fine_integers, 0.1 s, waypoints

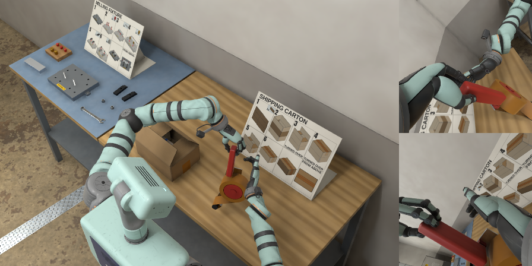R 514 60 314, -1 93 37, 97 9 -22, 0, tips 54 81 67, 19 68 88, 4 71 94. L 499 81 368, 0 0 -100, -42 91 0, 16, tips 12 -25 104, 18 -54 106, 2 -54 105. Base. Camera -323 -650 1643, 46 51 -73, 70 -71 -5
51406,6033,31393,-9992,-7951,-11570,0,5400,8059,6679,1948,6788,8797,362,7124,9385,49855,8137,36763,-6790,30654,-28,1576,1234,-2529,10405,1810,-5370,10599,238,-5361,10498,0,0,0

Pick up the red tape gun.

49027,10865,31613,-9894,-7860,-11554,0,5344,8132,6665,1929,6848,8852,359,7112,9380,49826,8259,36847,-6897,30649,-146,169,1733,-5429,9105,1610,-2970,9499,388,-4381,10101,19,-8,-4
